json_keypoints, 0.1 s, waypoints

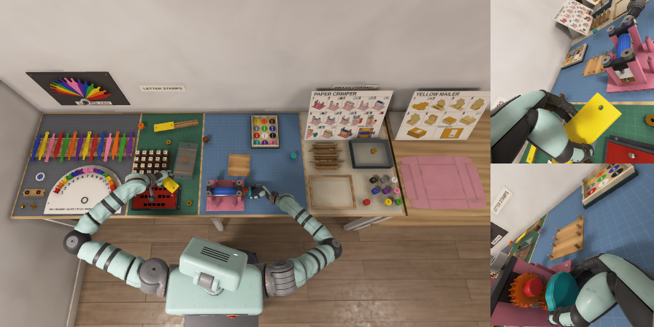R 473 -134 49, -12 98 -18, 87 1 -50, 49, tips 14 6 105, 20 69 105, 4 67 105. L 490 265 196, 0 0 -100, -76 64 0, 43, tips 13 -11 104, 21 -66 105, 5 -66 105. Base. Camera 99 -100 1420, 37 0 -93, -1 -100 0
{"right": {"points": [486.9, -251.4, 71.1, 442.8, -134.7, 66.6, 502.9, -133.8, 32.1], "thumb": [14.1, 6.4, 104.6], "index": [20.4, 69.4, 105.1], "middle": [4.0, 67.2, 104.9]}, "left": {"points": [490.7, 265.4, 316.3, 466.5, 285.6, 196.4, 514.2, 245.3, 196.2], "thumb": [12.7, -11.0, 104.4], "index": [20.7, -66.2, 105.4], "middle": [5.1, -66.0, 105.1]}, "base": [0.0, 0.0, 0.000]}

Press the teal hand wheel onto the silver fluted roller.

{"right": {"points": [488.4, -258.2, 72.2, 449.5, -141.9, 63.3, 496.6, -140.8, 36.4], "thumb": [15.2, 41.3, 96.5], "index": [18.4, 50.4, 102.1], "middle": [5.0, 51.2, 100.9]}, "left": {"points": [490.6, 265.5, 316.5, 471.9, 281.2, 196.6, 508.7, 250.1, 196.4], "thumb": [13.4, -33.0, 100.4], "index": [18.9, -56.0, 103.9], "middle": [4.7, -54.2, 102.1]}, "base": [0.0, -0.3, -0.001]}
